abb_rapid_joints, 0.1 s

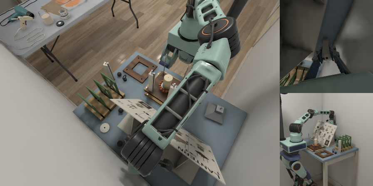R joints -35 71 -58 46 49 78 53, 698 158 118, 6 -8 -100, 82 57 0, 23. Torso joints 374. Base. Camera 692 203 698, -33 -33 -88, -63 78 -6
MoveAbsJ [-34.6,71.4,-57.6,45.9,49.4,78.3,53.0], vmax, fine, tool0;
g_MoveTo 23.0;
Set_torso [373.9];
Set_base [0.0,0.0,0.0];

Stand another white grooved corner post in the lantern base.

MoveAbsJ [-34.3,70.9,-57.7,45.4,49.1,79.0,53.1], vmax, fine, tool0;
g_MoveTo 12.2;
Set_base [-0.1,0.0,0.0];
